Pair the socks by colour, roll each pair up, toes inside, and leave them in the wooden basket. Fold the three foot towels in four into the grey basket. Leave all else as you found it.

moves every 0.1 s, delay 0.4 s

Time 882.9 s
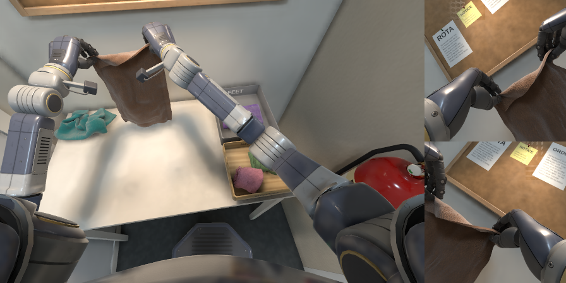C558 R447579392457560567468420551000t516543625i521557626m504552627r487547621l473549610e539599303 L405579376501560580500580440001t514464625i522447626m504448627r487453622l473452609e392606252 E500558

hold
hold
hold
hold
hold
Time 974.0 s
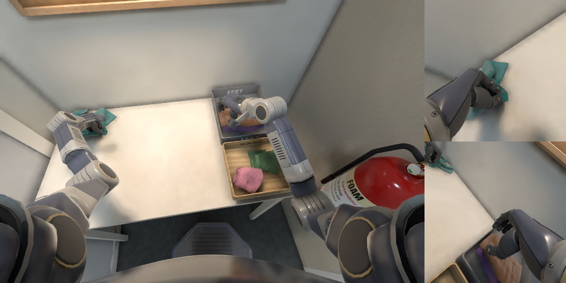C558 R512633362484596522443473578044t515517624i521576625m504576625r487577622l472579609e568625269 L364670370499600503530504405002t515465625i521448626m504446625r487452622l472451609e420612284 E500558

L525498501500502500500
L525498501
L526499501500502500500
L526499500
L526499500500501499500
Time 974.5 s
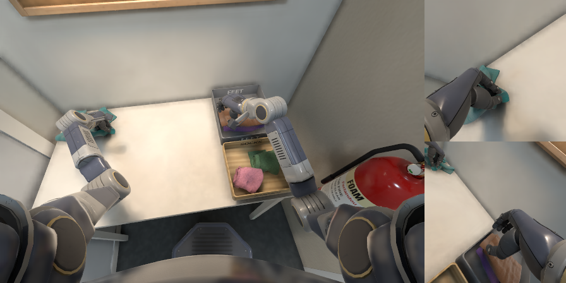C558 R512632362484596522443473578044t515517624i521576625m504576625r487577622l472579609e568625269 L375667370498600505528505404002t516465625i521448626m504445626r487452622l472451609e427618281 E500558

L526499501500502499500
L526499501500502500500
L526499501
L527499501500501500500
L527499501500502500500
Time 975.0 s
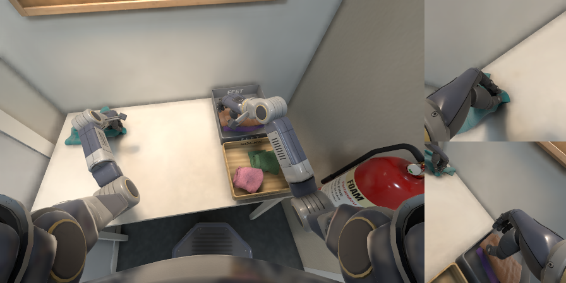C558 R512633362484596522443473578044t515517624i521576625m504576625r487577622l472579609e568625269 L389667371499600505525505403002t516465625i521448626m504445626r487452622l472451609e434622277 E500558

L528499501501502500500
L528499501
L528499501500502500500
L528499502
L529500501500501500500
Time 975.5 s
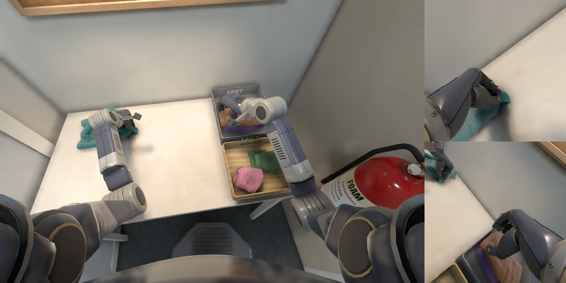C558 R512633362484596522443473578044t515517624i521576625m504576625r487577622l472579609e568625269 L404667372499600505522505403002t516465626i521448626m504445626r487452622l472451609e439624273 E500558

L529499501500502500500
L529498502
L530499502500501500500
L530500501501502500500
L530499501
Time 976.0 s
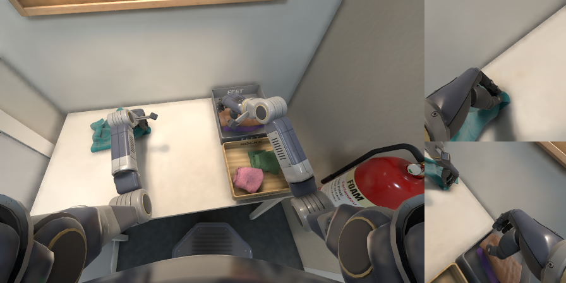C558 R512633362484596522443473578044t515517624i521576625m504576625r487577622l472579609e568625269 L419667373499600506519506402002t516465626i521448626m504445626r487452622l472451609e443626270 E500558

L528499502500501500500
L526499502500501500500
L521499501500501499500
L516499500
L509499500500501500500
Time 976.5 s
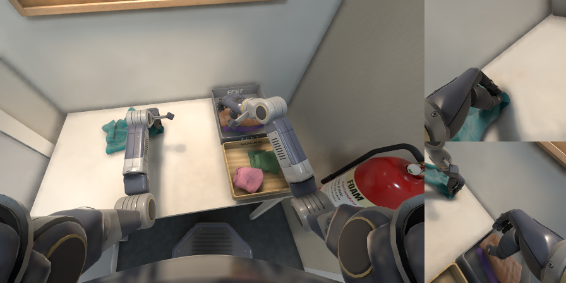C558 R512633362484596522443473578044t515517624i521576625m504576625r487577622l472579609e568625269 L435667375499600507516507402002t516465625i521448626m504445626r487452622l472451609e447627268 E500558

hold
hold
hold
hold
hold
